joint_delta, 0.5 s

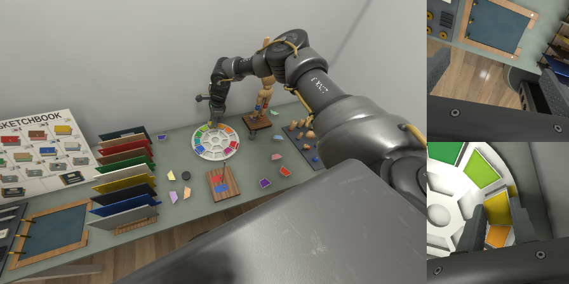R joints 93 25 -126 67 -49 20 -116, 639 -268 48, 5 16 -99, 96 -26 0, 29. L joints -29 136 22 111 -60 31 140, 456 439 310, 0 0 -100, 0 -100 0, 110. Torso joints 693. Base. Head -25 53. Camera 118 -31 640, 54 -25 -80, -42 -91 0

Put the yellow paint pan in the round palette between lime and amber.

R486499500489512500495495 L500500500499500500500500 B500500500 E500500
